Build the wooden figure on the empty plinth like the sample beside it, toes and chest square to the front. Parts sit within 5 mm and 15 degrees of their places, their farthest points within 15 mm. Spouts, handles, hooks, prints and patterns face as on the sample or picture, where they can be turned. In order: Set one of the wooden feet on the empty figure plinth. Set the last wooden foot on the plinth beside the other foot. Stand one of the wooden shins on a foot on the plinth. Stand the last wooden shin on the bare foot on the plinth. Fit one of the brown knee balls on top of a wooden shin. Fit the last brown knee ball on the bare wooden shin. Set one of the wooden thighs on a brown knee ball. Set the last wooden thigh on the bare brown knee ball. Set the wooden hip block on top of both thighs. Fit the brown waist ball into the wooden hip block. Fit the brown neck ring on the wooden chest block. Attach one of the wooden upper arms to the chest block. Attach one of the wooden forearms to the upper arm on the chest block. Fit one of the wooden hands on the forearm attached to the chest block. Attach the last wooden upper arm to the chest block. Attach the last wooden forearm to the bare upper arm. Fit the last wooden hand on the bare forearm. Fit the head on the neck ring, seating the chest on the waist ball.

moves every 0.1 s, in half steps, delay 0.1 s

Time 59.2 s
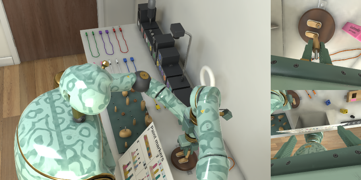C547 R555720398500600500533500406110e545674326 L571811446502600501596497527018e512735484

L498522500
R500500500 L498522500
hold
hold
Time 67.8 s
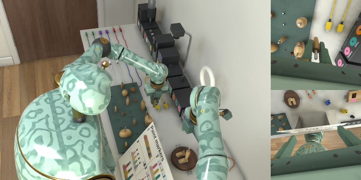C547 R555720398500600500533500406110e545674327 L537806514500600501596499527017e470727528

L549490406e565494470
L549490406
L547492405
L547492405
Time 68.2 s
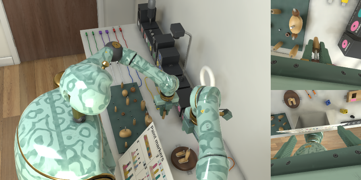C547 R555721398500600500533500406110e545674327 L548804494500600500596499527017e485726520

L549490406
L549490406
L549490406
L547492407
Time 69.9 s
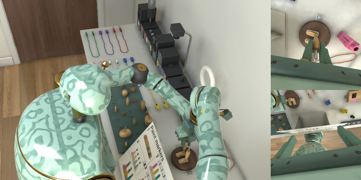C547 R555721398500600500533500406110e545674326 L568807455501600500596499527017e510731491

L500520498
L500516500
L498518500
L498520500
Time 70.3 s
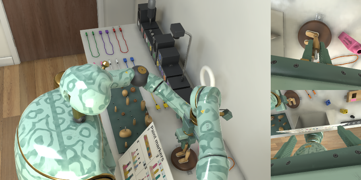C547 R555721398500600500533500406110e545674326 L569811455501600501596499527017e510733490

L500522500498500500500
L500522500
L498518500
hold
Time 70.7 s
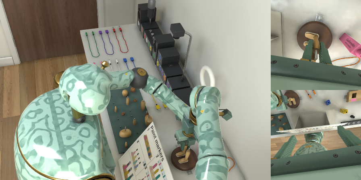C547 R555720398500600500533500406110e545674326 L569813455501600500596499527017e510735490

hold
L498506500
L498500500500500502510
L498498500
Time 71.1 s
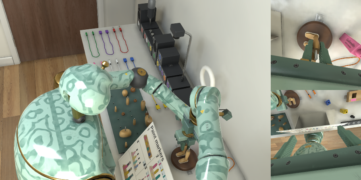C547 R555721398500600500533500406110e545674326 L569813455501600500596499527028e510735490

hold
hold
L500496500
L500486500
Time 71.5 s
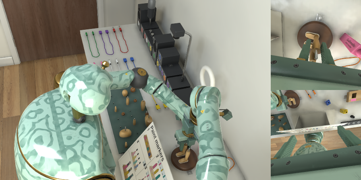C547 R555720398500600500533500406110e545674326 L569813455500600500596500527027e510735490

L500472500
L500450500
L497430504
L488424510
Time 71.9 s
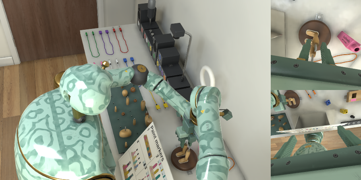C547 R555721398500600500533500406110e545674326 L568803455501600500596499527027e509729492

L476430520500500500503
L454444538e468454557
L432456554
L420462564
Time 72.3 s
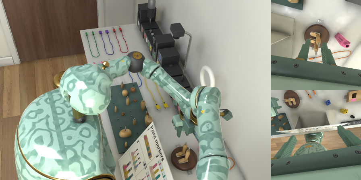C547 R555721398500600500533500406110e545674326 L560790462501600500596499527030e502719505

L415466567502500502500
L415478569
L415494569
L415518567
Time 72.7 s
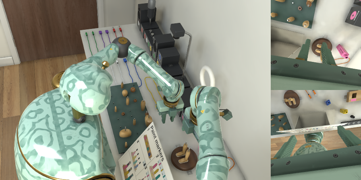C547 R555721398500600500533500406110e545674326 L542786477501600500596499527030e486715520

L418538565
L418550563
L423552562
L423552560
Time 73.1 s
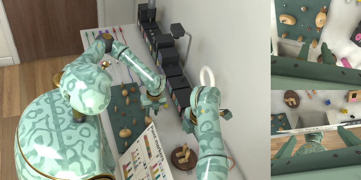C547 R555721398500600500533500406110e545674326 L525795491501600500596499527030e467721530

L423552560
L423552560500500500500
L423554560
L425552563
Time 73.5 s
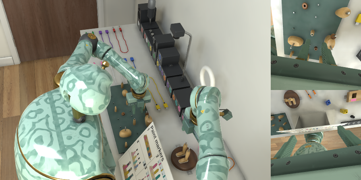C547 R555721398500600500533500406110e545674326 L508807504501600500596499527030e448725534

L427552559
L439552549
L454550536
L474540519
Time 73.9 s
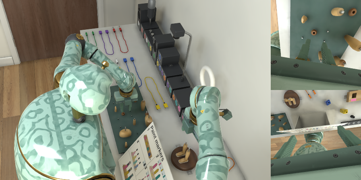C547 R555720398500600500533500406110e545674326 L495818515501600500596499527030e436726534

L491528506
L498516500
hold
hold
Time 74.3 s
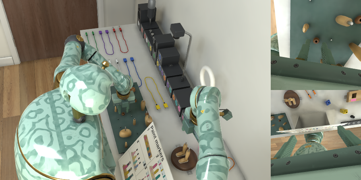C547 R555720398500600500533500406110e545674326 L494823516501600501596499527030e437727534

L500498500
L500500500
L500510500e510500500
L500520500e512502500
L502524502e516506499
L500522502
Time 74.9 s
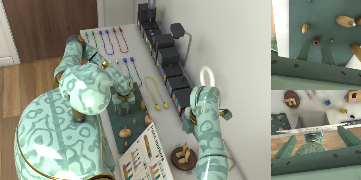C547 R555721398500600500533500406110e545674326 L494826516500600501596499527030e439728534

L500512500
hold
hold
L498498498500500500470
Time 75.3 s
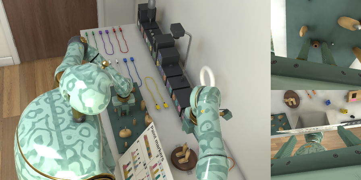C547 R555721398500600500533500406110e545674326 L494828516501600501596499527030e440728533

hold
hold
hold
L500498500
L500488500
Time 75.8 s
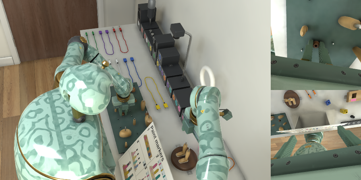C547 R555721398500600500533500406110e545674326 L494828516500600501596499527017e440728533

L502476498
L510458490
L523442478
L542436461
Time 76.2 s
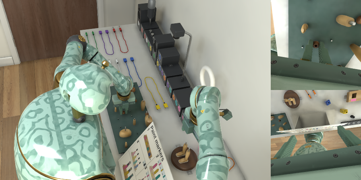C547 R555720398500600500533500406110e545674326 L495821515501600501596499527017e438726534

L559440446
L567442440
L567442440
L567440440
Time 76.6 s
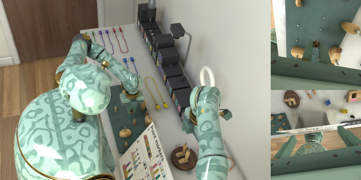C547 R555721398500600500533500406110e545674326 L508808503501600501596499527017e451724533

L565440437
L567440438500500500500e583472482
L567442438
L567442440
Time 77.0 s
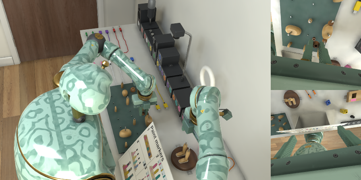C547 R555721398500600500533500406110e545674326 L523795490501600501596499527017e469719529

L567442440
L570450436
L572462433500500498500
L577484430
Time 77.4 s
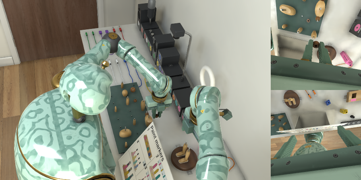C547 R555720398500600500533500406110e545674327 L538784476500600501596499527017e486714520

L577504428
L577516428
L577520428500500498500
L577522430
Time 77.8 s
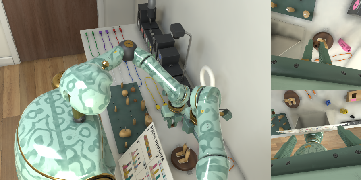C547 R555721398500600500533500406110e545674327 L555785461500600501596500527017e503716504

L572522433
L559526446
L542532463
L522532482
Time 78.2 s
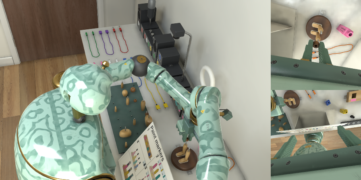C547 R555721397500600500533500406110e545674326 L569790448500600501596500527017e512722488

L509528494
L502516500
hold
L498500502
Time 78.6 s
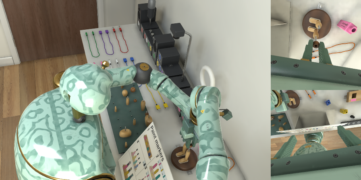C547 R555721398500600500533500406110e545674326 L571795446501600501596499527017e513724486

hold
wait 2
L498500502
hold
hold
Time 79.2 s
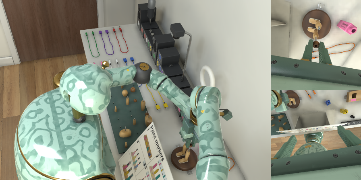C547 R555721398500600500533500406110e545674326 L571795446501600501596499527017e513724486

hold
L500508500
L500518500498500500500
L498520500
L498518500
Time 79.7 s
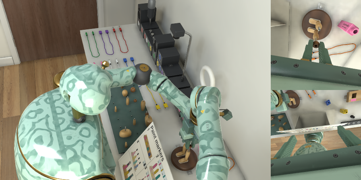C547 R555721398500600500533500406110e545674326 L571798446501600500596499527017e513726486

L498522500
L500528500
L500526500
L500520500
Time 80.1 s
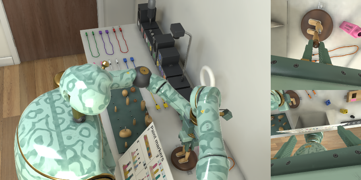C547 R555721398500600500533500406110e545674326 L571803446501600500596499527017e513730485

L498510500
hold
hold
L500500500500500500511
hold
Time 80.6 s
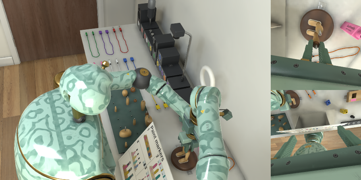C547 R555721398500600500533500406110e545674326 L571805446501600500596499527017e512731485

hold
hold
L498496500
L498488500e502486502
L498476500
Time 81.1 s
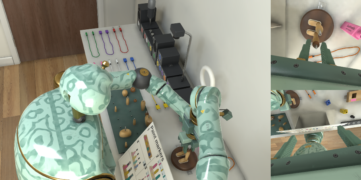C547 R555721398500600500533500406110e545674326 L571804446501600500596499527028e513730485

L498462502
L494456509
L482468527
L468484547
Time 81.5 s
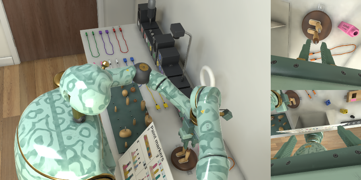C547 R555721397500600500533500406110e545674326 L569796449501600500596499527028e511725490

L456496567
L447502581
L442508586
L442510588
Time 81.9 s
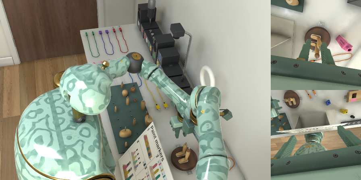C547 R555721398500600500533500406110e545674326 L559797465502600500596498527028e501724506

L442510588
L440510588e431498562
L440512588e430496556
L442510588
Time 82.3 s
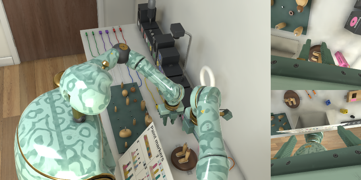C547 R555721398500600500533500406110e545674326 L546799484502600500596498527028e486724520

L442510588
L444510589
L444510589
L442510588
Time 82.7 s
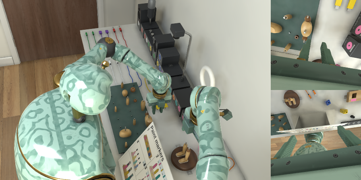C547 R555721398500600500533500406110e545674326 L534801504501600500596499527028e469724529

L442510588
L442512588
L444516587
L445526585
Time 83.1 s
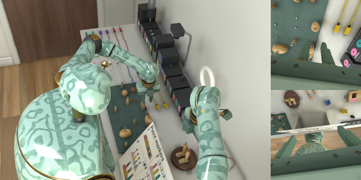C547 R555721398500600500533500406110e545674326 L521805523501600500596499527028e454725533

L450540578
L454556570e475508501
L463562556
L474558540
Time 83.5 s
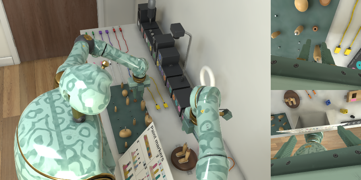C547 R555720398500600500533500406110e545674326 L511816538501600500596499527028e447727533

L486546518
L495530505
L500514500
hold
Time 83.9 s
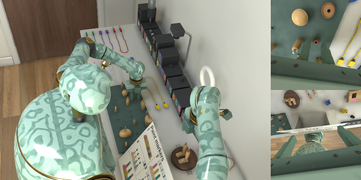C547 R555721398500600500533500406110e545674326 L510823541501600501596499527028e448730533

hold
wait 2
L498508500
L498518498
L498524498
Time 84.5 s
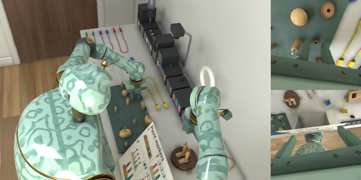C547 R555721398500600500533500406110e545674326 L510824541501600501596499527028e449731533

L500520500
L500512500
L500502498500500500500
hold
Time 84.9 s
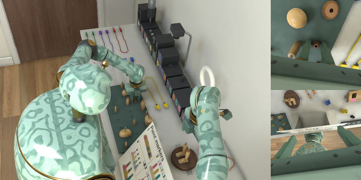C547 R555721398500600500533500406110e545674326 L510828541501600501596499527028e450732532

L500498500500500500473
hold
hold
hold
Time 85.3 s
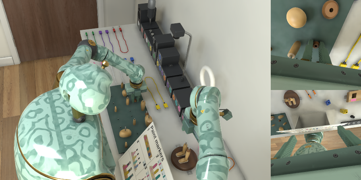C547 R555721398500600500533500406110e545674326 L510828541501600501596499527017e450732532

hold
L500488500
L500474498
L504452491
L512436482
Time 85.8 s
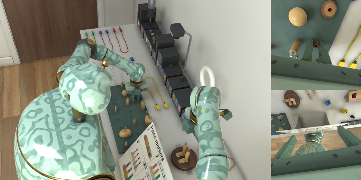C547 R555721398500600500533500406110e545674326 L510822540501600501596499527017e448730533

L523424466
L534422450
L543432435
L552444425e545482497
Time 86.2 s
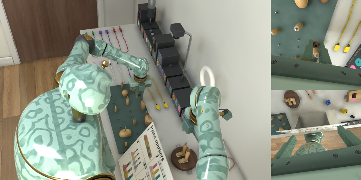C547 R555721398500600500533500406110e545674326 L517807530501600501596499527017e450725533

L555462419e556488493
L557474415e564492488
L558480414
L558482412
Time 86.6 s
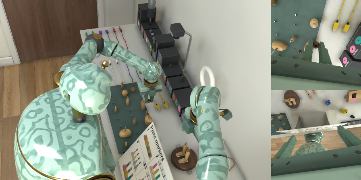C547 R555720398500600500533500406110e545674326 L529800512501600501596499527017e463723531

L560484412
L560482414
L558482414
L558482412
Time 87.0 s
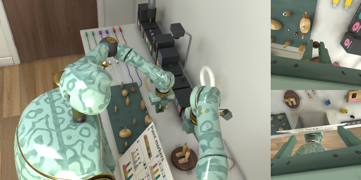C547 R555721398500600500533500406110e545674326 L543797493501600500596499527017e480722524

L558482414
L560482414e577488442
L560482414
L558482412
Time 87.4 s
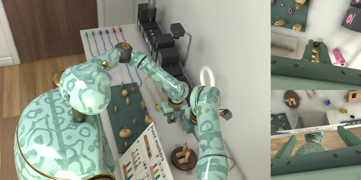C547 R555720398500600500533500406110e545674326 L556793474500600500596500527017e496720511

L555484415500500498500
L552486423
L540498441
L527510458
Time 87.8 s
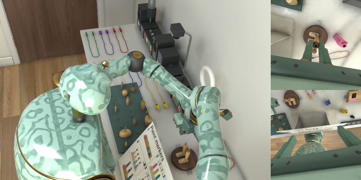C547 R555721397500600500533500406110e545674326 L567791458501600501596499527017e508721497

L514520478
L505522493
hold
L498502500
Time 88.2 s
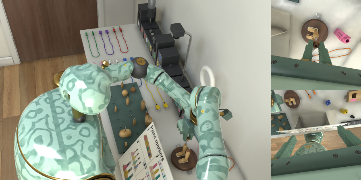C547 R555721398500600500533500406110e545674326 L569795455501600501596499527017e509723493

hold
hold
L500510502
L498520502
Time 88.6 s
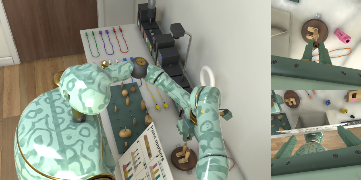C547 R555721398500600500533500406110e545674326 L569796455501600501596499527017e509724493

L498520500
L498518500
L500522500
L500530500
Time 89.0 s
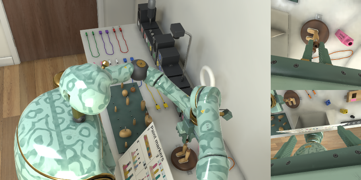C547 R555721398500600500533500406110e545674326 L568800455501600501596499527017e509727493

L498528500
L498520500
hold
L500502498
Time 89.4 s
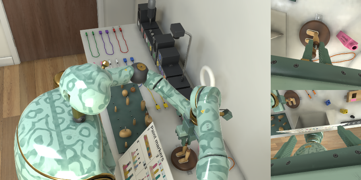C547 R555721398500600500533500406110e545674326 L568805455501600501596499527017e509730492

L500500500
hold
L498500500500500500511
hold
